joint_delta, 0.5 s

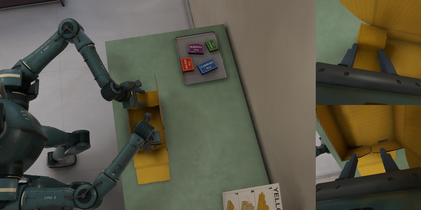R joints 96 8 -89 58 94 -95 -44, 560 -40 876, 0 0 -100, 100 6 0, 54. L joints 110 37 -110 105 67 -75 76, 554 175 884, 57 16 -81, 9 -99 -13, 49. Torso joints 247. Base. Camera 603 -391 2215, 1 37 -93, 100 -7 -2

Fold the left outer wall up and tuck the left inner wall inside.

R500497502491501497495501 L499499502499496497500496 T498 B501500499
